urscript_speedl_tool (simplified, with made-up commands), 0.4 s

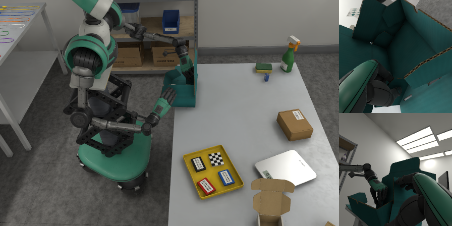R -85 1087 1242, 30 33 89, 46 -87 17, 96, tips 15 -11 123, 22 106 124, 4 106 125, -13 106 121, -28 101 104. L 55 1131 1456, 37 93 -2, 2 1 100, 0, tips 17 -44 122, 16 -55 126, 6 -45 62, -10 -43 56, -22 -42 51. Base. Camera 1917, -4 70 72, 100 6 0

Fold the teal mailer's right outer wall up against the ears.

right: speedl(in_tool([0.025, 0.002, 0.054, -0.17, 0.02, 0.33]), a=5)
right: rq_move(0)
right: set_thumb([0.000, 0.008, 0.000])
right: set_index([-0.002, -0.010, 0.002])
right: set_middle([0.000, -0.009, 0.000])
right: set_ring([0.000, -0.006, 0.000])
right: set_little([0.001, -0.002, 0.002])
left: speedl(in_tool([0.000, 0.000, 0.000, 0.00, 0.00, 0.00]), a=5)
left: rq_move(255)
left: set_thumb([0.000, 0.000, 0.000])
left: set_index([0.000, 0.000, 0.000])
left: set_middle([0.000, 0.000, 0.000])
left: set_ring([0.000, 0.000, 0.000])
left: set_little([0.000, 0.000, 0.000])
set_base([0.000, 0.000, 0.000])
